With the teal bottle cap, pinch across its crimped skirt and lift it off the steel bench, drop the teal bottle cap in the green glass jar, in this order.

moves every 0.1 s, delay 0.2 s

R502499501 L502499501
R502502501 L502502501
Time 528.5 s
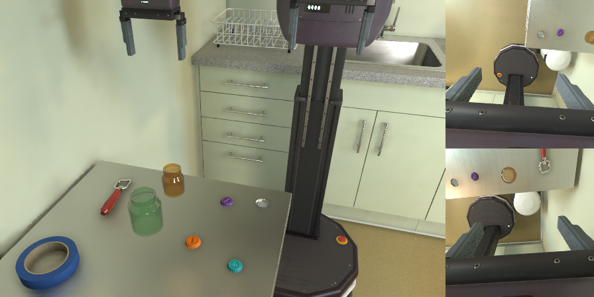C533 R460565441500600500404500528110e459480515 L544553411500600500404500528110e617480427

R501509501e500509497 L501510501e498510499
R501517501e500517497 L501517501e498519500
R501520501e501521497 L502520501e498522500
R501517501e501519497 L502518501e498520501
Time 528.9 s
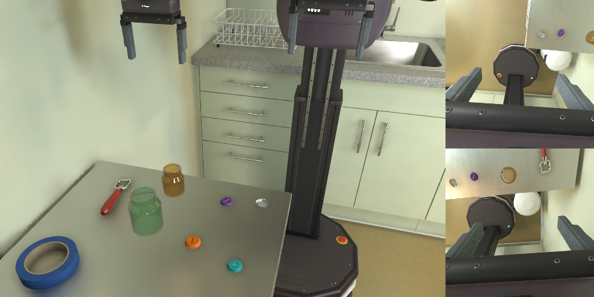C533 R460571441500600500404500528110e459484515 L544559411500600500404500528110e617485427

R502511501e501514497 L502512501e498514501
R502503501
hold
hold
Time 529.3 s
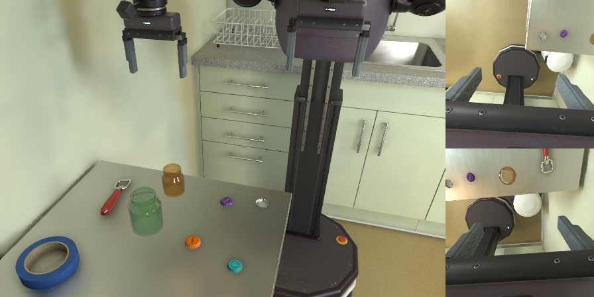C533 R460575441500600500404500528110e459490515 L544563411500600500404500528110e617490428

hold
hold
R504507497494496500460
R507515493488492499460
R508518492486491498460
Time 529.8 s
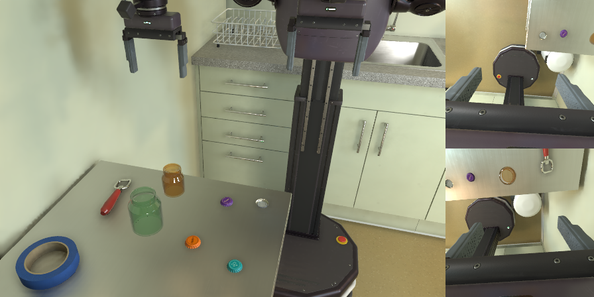C533 R460575440500600499404500527110e458491517 L544563411500600500404500528110e617490427

R508517491486491498500
R508516490485491498460
R509515490485490498460
R510514490485490499468
